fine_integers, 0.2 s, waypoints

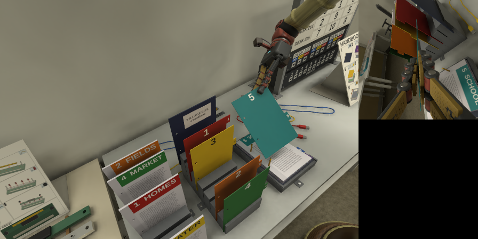R 609 193 257, -29 87 -41, 65 -14 -75, 0. Base. Camera 304 688 630, 67 -36 -65, -58 -80 -15
60927,19278,25726,-17852,-8983,-1870,42,0,0,0

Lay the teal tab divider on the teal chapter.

60685,18652,23407,-17758,-7592,-452,0,-14,-75,0
